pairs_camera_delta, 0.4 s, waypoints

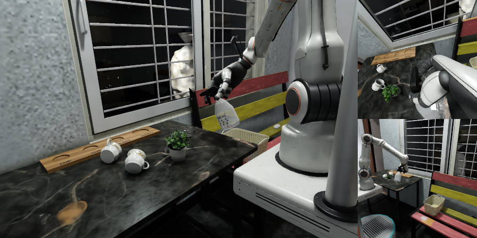R 146 -91 971, -45 81 -37, -47 14 87, 32, tips 21 31 176, 21 104 178, 9 64 89, -15 61 80, -31 59 72. Base. Camera 716, -6 -95 -29

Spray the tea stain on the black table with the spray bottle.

position x=-52 y=+30 z=-88 rotation rx=-4.0 ry=-12.3 rz=-7.4 grip=-15 thumb thumb_x=+2 thumb_y=+6 thumb_z=+0 index index_x=+1 index_y=-9 index_z=-1 middle middle_x=+0 middle_y=+0 middle_z=+0 ring ring_x=+0 ring_y=+0 ring_z=+0 little little_x=+1 little_y=+0 little_z=+0 | base forward=+0 left=+0 turn_left=+0.0
